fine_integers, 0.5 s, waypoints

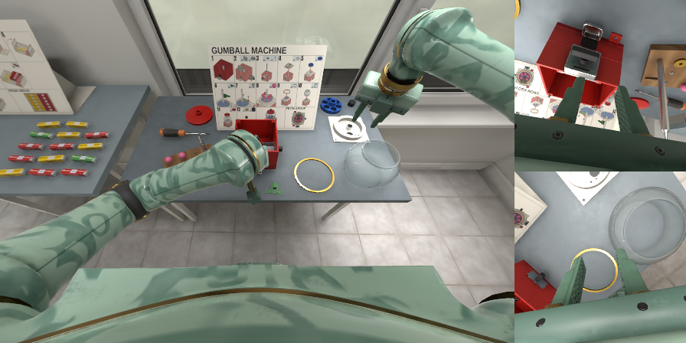R 519 -304 221, 18 -10 -98, -50 -87 0, 40. L 432 31 161, 57 1 -82, -7 100 -4, 40. Base. Head 0 60. Camera 156 -1 560, 50 0 -86, -1 -100 0
51898,-30411,22096,29704,-7973,3162,4008,43182,3111,16111,-1049,25292,-166,3987,0,0,0,-70,10421

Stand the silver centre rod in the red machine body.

51931,-30375,22067,29698,-7968,3155,4008,47614,14245,21910,-5497,30004,107,3987,10,-8,0,-70,10421
